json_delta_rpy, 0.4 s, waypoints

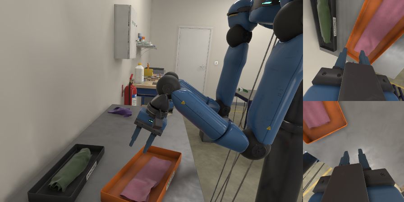R 440 -126 131, 20 0 -98, 85 -50 17, 30. L 493 195 161, 37 -2 -93, -93 5 -38, 40. Base. Camera 422 787 469, 6 -97 -24, -100 -8 5

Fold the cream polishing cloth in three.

{"right": {"position": {"x": 0.1, "y": 0.0, "z": 0.0}}, "left": {"position": {"x": -0.1, "y": -0.1, "z": -0.1}}, "base": {"forward": 0.0, "left": -44.1, "turn_left": 0.0}}
